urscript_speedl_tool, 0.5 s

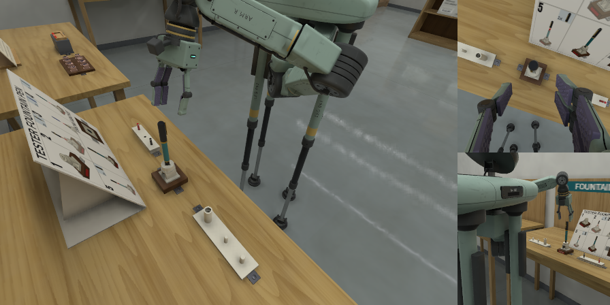R -124 324 524, -18 94 -28, -84 0 54, 62. Camera 569, 4 67 74, 100 -6 0

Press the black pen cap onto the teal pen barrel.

speedl(in_tool([-0.042, 0.000, -0.056, 0.00, -0.01, 0.00]), a=5)
rq_move(1)
